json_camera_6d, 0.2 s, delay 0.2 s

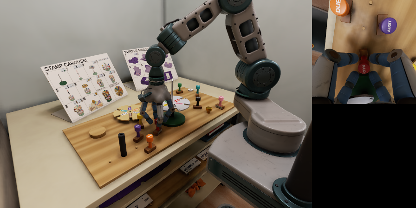R 6 64 729, 2 90 44, -20 -42 88, 38, tips 0 -29 158, 28 0 158, 0 28 157, -29 0 157. Base. Camera 452, -2 -90 -43
{"arm": {"position": [0.006, 0.064, 0.729], "rotation": [-0.978, 0.111, -0.174, -0.205, -0.424, 0.882], "gripper": 0.038, "thumb": [0.000, -0.029, 0.158], "index": [0.028, 0.000, 0.158], "middle": [0.000, 0.028, 0.157], "ring": [-0.029, 0.000, 0.157]}, "base": [0.000, 0.000, 0.000]}

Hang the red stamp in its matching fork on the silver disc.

{"arm": {"position": [0.006, 0.064, 0.729], "rotation": [-0.978, 0.110, -0.174, -0.205, -0.424, 0.882], "gripper": 0.027, "thumb": [0.000, -0.022, 0.158], "index": [0.023, 0.000, 0.158], "middle": [0.000, 0.024, 0.157], "ring": [-0.023, 0.000, 0.157]}, "base": [0.000, 0.000, 0.000]}
